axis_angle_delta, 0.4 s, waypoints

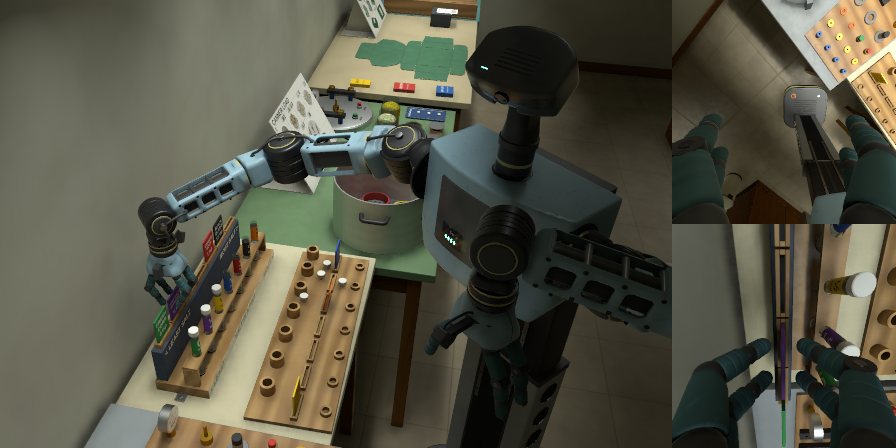R 499 -516 189, -2 2 -100, -67 74 3, 23, tips 19 -20 131, 19 20 131, -19 20 131, -19 -20 131. L 350 216 526, 0 0 -100, 0 -100 0, 112, tips 19 66 131, 19 -66 131, -19 -66 131, -19 66 131. Base. Camera 853 563 1189, -49 -64 -59, -81 59 2

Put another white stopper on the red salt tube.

right position: -2.7 0.2 5.1; rotation: -0.03 0.17 -0.99 2.0; gripper: 3.0; thumb: 0.0 -0.3 0.0; index: 0.0 0.4 0.0; middle: 0.0 0.3 0.0; ring: 0.0 -0.3 0.0
left position: 0.0 0.0 0.0; rotation: -0.56 -0.83 -0.06 0.1
base: 0.0 0.0 0.0
